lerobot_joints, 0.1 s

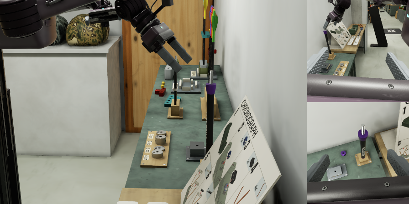R joints 69 73 -58 116 -77 -36 -40, 558 -359 325, 66 -21 -72, -29 -96 0, 110. L joints -48 54 48 139 -50 52 -138, 297 156 382, 9 -99 -7, -99 -8 -14, 110. Torso joints 781. Base. Camera 478 -1564 583, 0 96 -29, 100 0 -1
{"right_j1.pos": 69.4, "right_j2.pos": 72.8, "right_j3.pos": -57.6, "right_j4.pos": 116.1, "right_j5.pos": -77.2, "right_j6.pos": -36.4, "right_j7.pos": -40.3, "right_grip.pos": 100, "left_j1.pos": -48.3, "left_j2.pos": 53.9, "left_j3.pos": 47.8, "left_j4.pos": 139.1, "left_j5.pos": -50.0, "left_j6.pos": 52.5, "left_j7.pos": -138.2, "left_grip.pos": 100, "t1.pos": 780.6, "forward.pos": 0.0, "left.pos": 0.0, "turn_left.pos": 0.0}

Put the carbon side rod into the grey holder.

{"right_j1.pos": 66.4, "right_j2.pos": 73.5, "right_j3.pos": -59.0, "right_j4.pos": 114.2, "right_j5.pos": -71.1, "right_j6.pos": -37.7, "right_j7.pos": -44.5, "right_grip.pos": 73, "left_j1.pos": -48.3, "left_j2.pos": 53.9, "left_j3.pos": 47.8, "left_j4.pos": 139.1, "left_j5.pos": -49.9, "left_j6.pos": 52.4, "left_j7.pos": -138.1, "left_grip.pos": 100, "t1.pos": 780.6, "forward.pos": 0.0, "left.pos": 0.0, "turn_left.pos": 0.0}
